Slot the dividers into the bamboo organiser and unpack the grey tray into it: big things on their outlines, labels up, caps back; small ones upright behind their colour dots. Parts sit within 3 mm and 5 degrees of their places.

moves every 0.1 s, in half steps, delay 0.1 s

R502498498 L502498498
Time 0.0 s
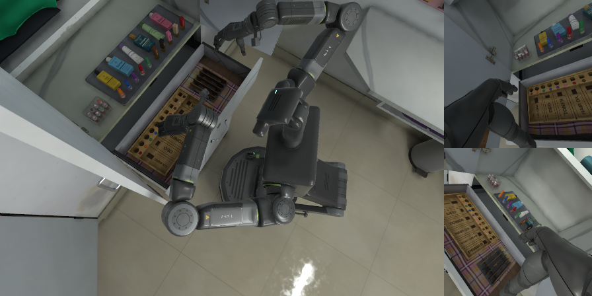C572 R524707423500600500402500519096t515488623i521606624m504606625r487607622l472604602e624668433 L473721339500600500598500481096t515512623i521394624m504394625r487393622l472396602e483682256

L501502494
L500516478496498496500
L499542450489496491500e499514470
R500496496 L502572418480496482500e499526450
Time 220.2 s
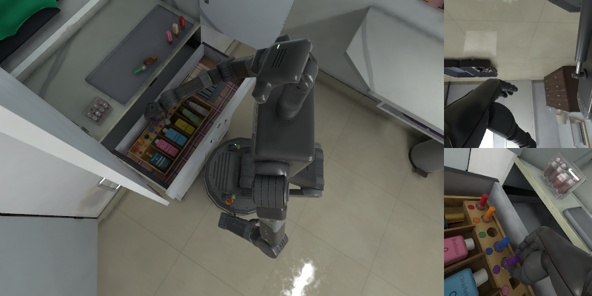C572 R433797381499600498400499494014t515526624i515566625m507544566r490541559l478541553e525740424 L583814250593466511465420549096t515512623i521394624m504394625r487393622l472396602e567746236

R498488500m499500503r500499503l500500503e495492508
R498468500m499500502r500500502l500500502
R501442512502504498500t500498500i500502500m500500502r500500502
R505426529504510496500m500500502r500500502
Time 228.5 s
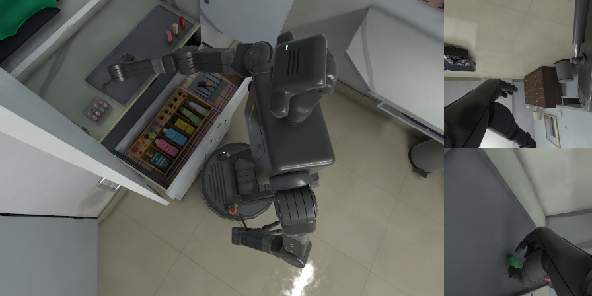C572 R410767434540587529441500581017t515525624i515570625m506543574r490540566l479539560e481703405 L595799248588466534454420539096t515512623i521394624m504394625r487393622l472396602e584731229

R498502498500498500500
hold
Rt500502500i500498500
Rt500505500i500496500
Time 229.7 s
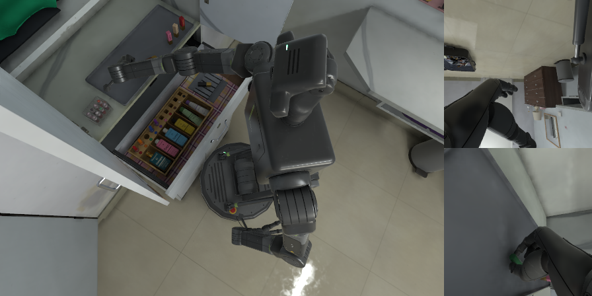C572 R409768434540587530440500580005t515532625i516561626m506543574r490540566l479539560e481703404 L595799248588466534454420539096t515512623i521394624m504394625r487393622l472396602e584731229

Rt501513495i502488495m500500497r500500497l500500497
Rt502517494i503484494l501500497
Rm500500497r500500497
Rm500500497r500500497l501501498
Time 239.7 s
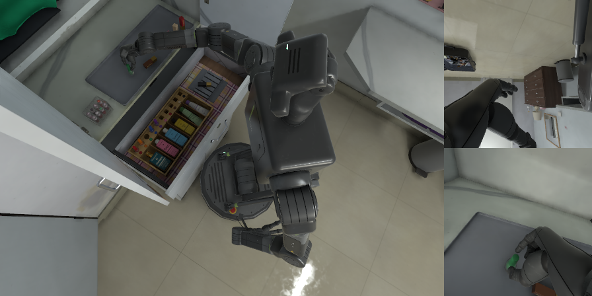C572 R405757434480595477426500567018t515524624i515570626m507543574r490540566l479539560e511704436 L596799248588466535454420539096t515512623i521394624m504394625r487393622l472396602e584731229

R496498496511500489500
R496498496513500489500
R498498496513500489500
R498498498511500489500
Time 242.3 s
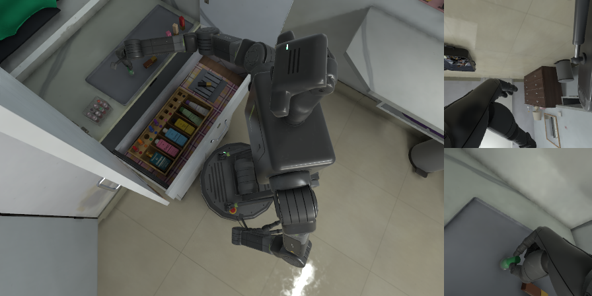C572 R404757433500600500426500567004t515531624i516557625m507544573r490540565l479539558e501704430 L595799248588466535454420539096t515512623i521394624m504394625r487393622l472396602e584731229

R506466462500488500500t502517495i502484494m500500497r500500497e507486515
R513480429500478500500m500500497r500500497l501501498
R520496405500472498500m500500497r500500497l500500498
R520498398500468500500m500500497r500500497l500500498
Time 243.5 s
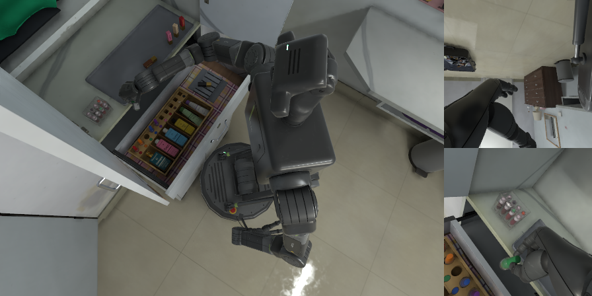C572 R416758383500600500402500517004t515532624i516558626m507545563r490542557l478541551e504709427 L595799248588466534454420539096t515512623i521394624m504394625r487393622l472396602e584731229

R513576433498480500500
R513578435500480500500
R512580443500482500500
R511580451500484500500
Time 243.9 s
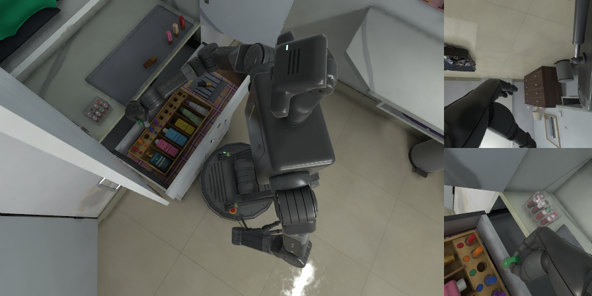C572 R420777367500600500400500501004t515533624i516558626m507545563r489542556l478542551e505718418 L595799248588466534454420539096t515512623i521394624m504394625r487393622l472396602e584731229

R508570463500488500500
R504552478500492500500
R501530490
R500514496
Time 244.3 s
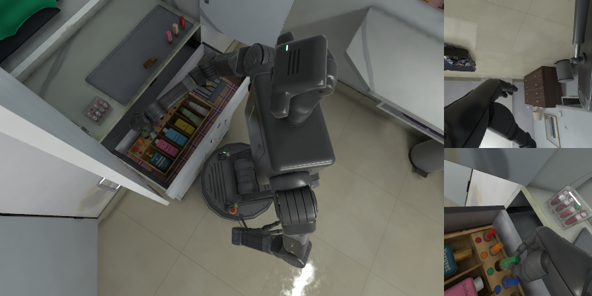C572 R421788362500600500400500494004t515533624i516558626m507545563r489542556l478542551e505722413 L595799248588466534454420539096t515512623i521394624m504394625r487393622l472396602e584731229

hold
hold
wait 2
Rt504517494r500501500
R498500504
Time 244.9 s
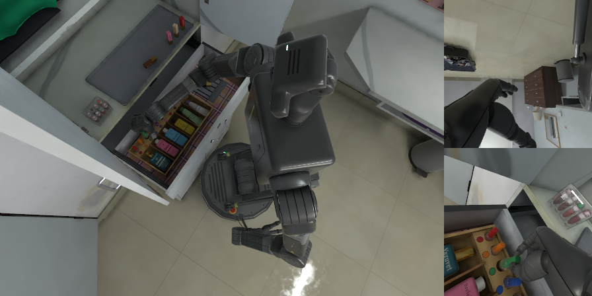C572 R421789361500600500400500494004t515532624i516558626m507545563r489543556l478542551e505722412 L595799248588466534454420539096t515512623i521394624m504394625r487393622l472396602e584731229

hold
hold
hold
R500506500500500502500
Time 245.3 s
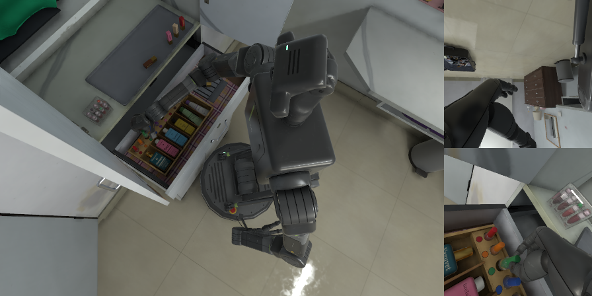C572 R421789362500600500400500494004t517533624i516558626m507545563r490543556l478542551e505722412 L595799248588466534454420539096t515512623i521394624m504394625r487393622l472396602e584731229

R502514500502500502500
R502522498
R500524500t501516494e499502494
R500526500e499502492
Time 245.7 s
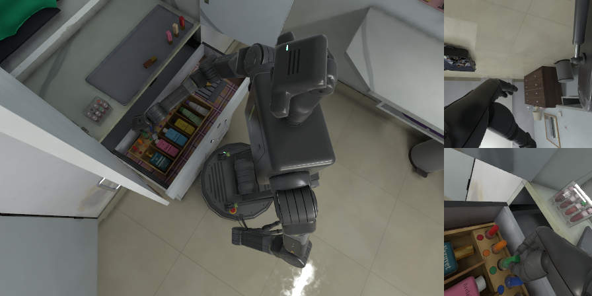C572 R422793362499600500400499494004t517533624i516558626m507545563r490543556l478542551e506723411 L596799248588466534454420539096t515512623i521394624m504394625r487393622l472396602e584731229

R498526500e499504490
R500518498
hold
hold
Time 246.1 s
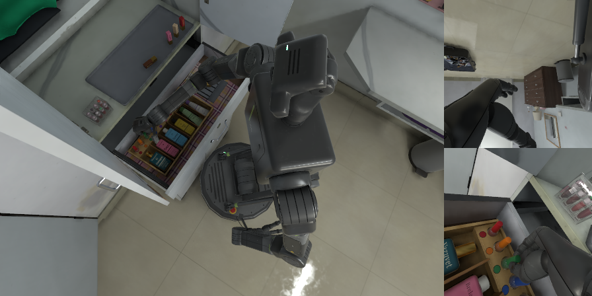C572 R421797362499600500400499494004t517533624i516558626m507545563r490543556l478542551e506724409 L595799248588466534454420539096t515512623i521394624m504394625r487393622l472396602e584731229

Rt501512496i502487495
Rt500504499i500496499
Rt500499500i500501500
Rt500499500i500501500
Rt500499500i500502500
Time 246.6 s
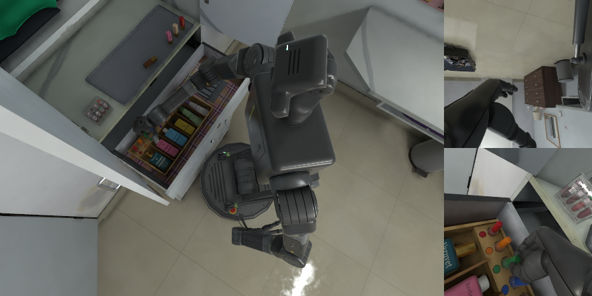C572 R421797362499600500400499494006t516531624i516559626m507545563r490543556l478542551e506724409 L595799248588466534454420539096t515512623i521394624m504394625r487393622l472396602e584731229

Rt500498500
Rt500495500i499507500m500500502r500499501l500499501
Rt499495500m500501504r500500503
Rt499497500m500500505r500498506l501498505
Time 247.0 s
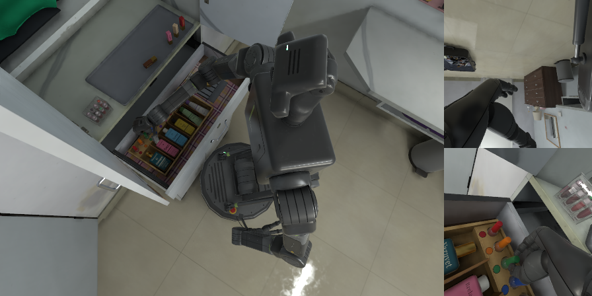C572 R421797362499600500400499494012t516527624i515564626m507545564r490542557l478541551e506724409 L596799248588466534454420539096t515512623i521394624m504394625r487393622l472396602e584731229

Rt499500500m499498507r500499503l501499504
R498496500t499500500i500502499r501497504
R498476502t499497500i500504499m500499504r500499505l500500502
R499452508502502500500t500496500m500500502
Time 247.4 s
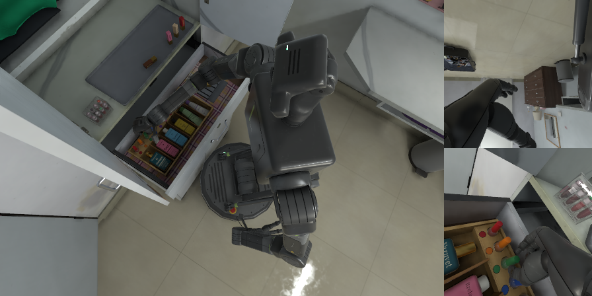C572 R421796362499600500400499494015t515526624i515568625m506543572r490540562l478540555e506724410 L595799248588466534454420539096t515512623i521394624m504394625r487393622l472396602e584731229

R499434532508508497500m500500502r500500502l500500502
R498428558515516493500r500500501
R497426574519520492500l501500502
R498428576521522490500
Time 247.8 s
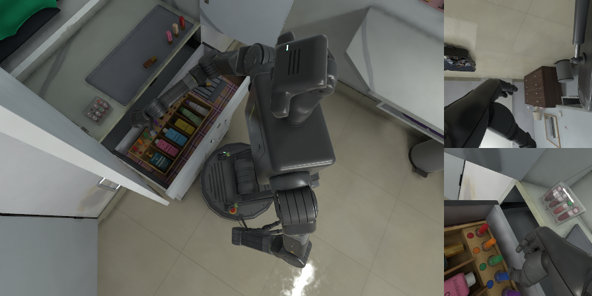C572 R421784369501600506400501501020t515522624i515571625m506543574r490540566l478539558e505720415 L596799248588466534454420539096t515512623i521394624m504394625r487393622l472396602e584731229

R498432580523522490500
R498438584523524490500l500500501e483466526
R499450590523526490500e484468522
R497460594525526488500e484472515
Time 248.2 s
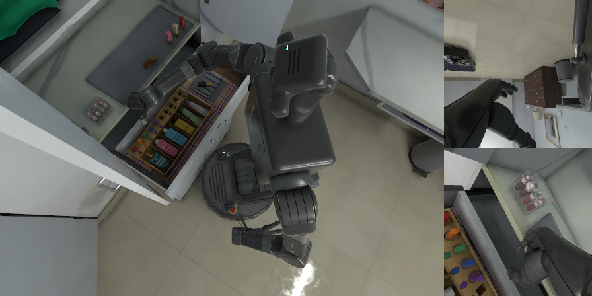C572 R421768389510597523402506520020t515522624i515571625m506543574r490540566l479539559e502712423 L595799248588466534454420539096t515512623i521394624m504394625r487393622l472396602e584731229

R497474594525526488500
R497482594527526489500
R499488594527526489500
R499488594527526491500
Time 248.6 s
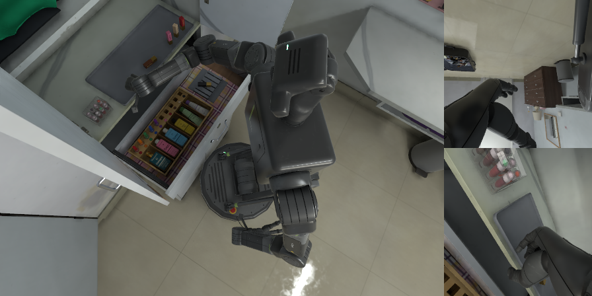C572 R421763407522591535408508538020t515522624i515571625m506543574r490540566l479539560e500709424 L596799248588466534454420539096t515512623i521394624m504394625r487393622l472396602e584731229

R497488594527526491500
R497490594525526488500
R497492594525524490500
R497496588525522492500
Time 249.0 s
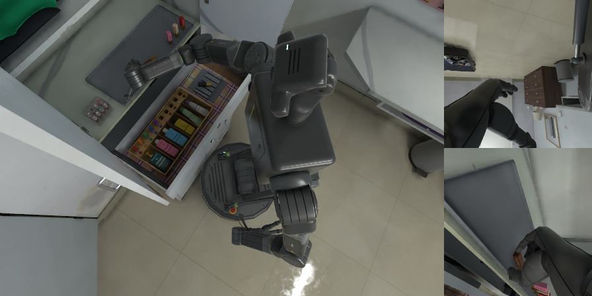C572 R421760431539579547419505558020t515522624i515571625m506543574r490540566l479539560e495706422 L595799248588466534454420539096t515512623i521394624m504394625r487393622l472396602e584731229

R499500568519518492500
R499502548515514493500
R500500524
hold
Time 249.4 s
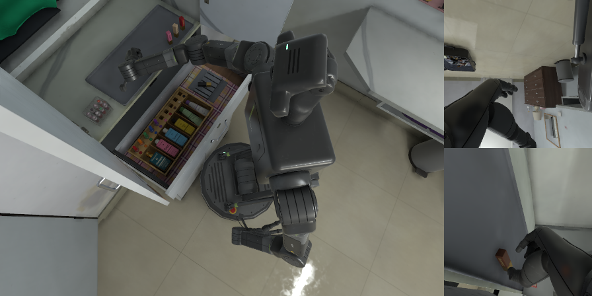C572 R421760444548572551427501568020t515522624i515571625m506543574r490540566l479539560e491705419 L595799248588466535454420539096t515512623i521394624m504394625r487393622l472396602e584731229

hold
R498500500
hold
hold
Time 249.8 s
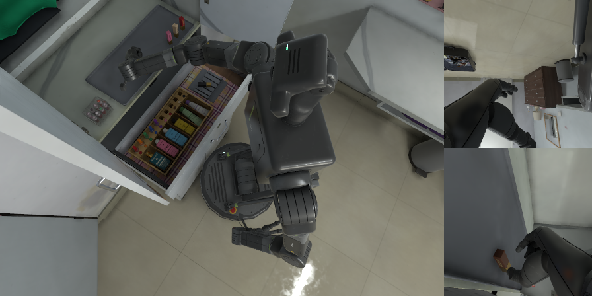C572 R421760445548571552427500568020t515522624i515571625m506543574r490540566l479539560e491705418 L595799248588466534454420539096t515512623i521394624m504394625r487393622l472396602e584731229

hold
R500498498
R500504498
R498518496500502500500
R496528496
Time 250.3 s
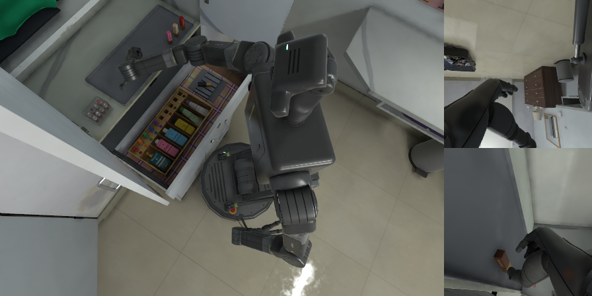C572 R421762445548571551427500568020t515522624i515571625m506543574r490540566l479539560e490705417 L595799248588466534454420539096t515512623i521394624m504394625r487393622l472396602e584731229

R498526496
R498524498
R500524500
R500518500
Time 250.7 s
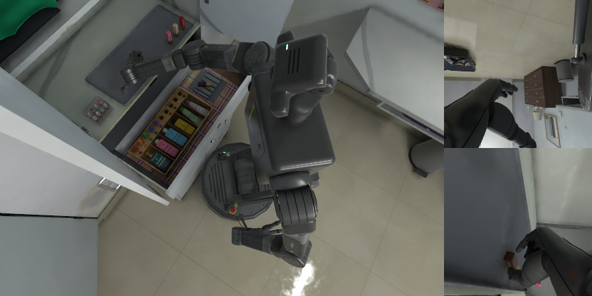C572 R421767444549571551427500569020t515522624i515571625m506543574r490540566l479539560e490707415 L595799248588466534454420539096t515512623i521394624m504394625r487393622l472396602e584731229

R500508500
hold
hold
Rt500504500i500496500
hold
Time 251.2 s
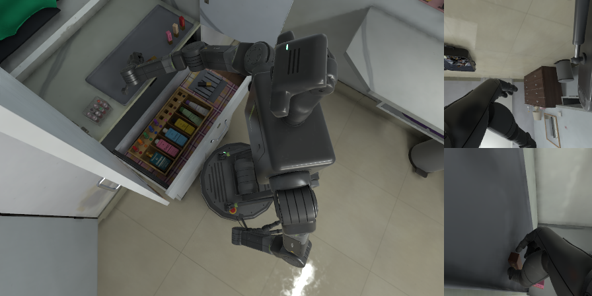C572 R421769444548571551427500569020t515522624i515571625m506543574r490540566l479539560e489707413 L595799248588466534454420539096t515512623i521394624m504394625r487393622l472396602e584731229

Rt500504500i500496500
Rt500503500i500496500
Rt500503500i500496500
Rt500503500i500496500
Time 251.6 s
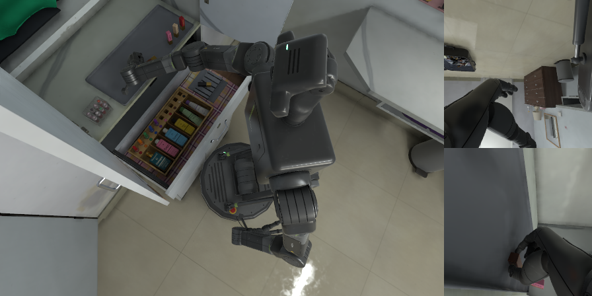C572 R421769444548571551427500569013t515527624i515566625m506543574r490540566l479539560e489707413 L595799248588466534454420539096t515512623i521394624m504394625r487393622l472396602e584731229

Rt500503500i500496500
Rt499504500i500496500
Rt500504500i501495500
Rt501504499i501495499r500500499
Rt501511497i502489496m500500497r500500497l500500498
